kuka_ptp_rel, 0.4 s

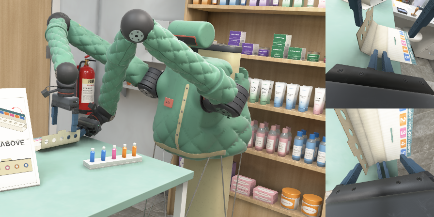R joints 128 37 -127 120 -70 69 61, 647 -138 75, 0 -4 -100, 14 -99 4, 110. L joints 123 -8 -127 125 53 -90 -31, 608 -143 15, 90 13 -42, 14 -99 0, 13. Torso joints 463. Camera 1449 1197 467, -70 -69 -19, -71 70 8

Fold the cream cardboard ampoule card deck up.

R: PTP_REL {A1 -1.61, A2 5.37, A3 0.76, A4 0.09, A5 -2.80, A6 2.89, A7 -2.92}
L: PTP_REL {A1 -0.11, A2 0.00, A3 -0.12, A4 0.03, A5 -0.14, A6 -0.01, A7 0.14}
SET_torso({t1 1.4})
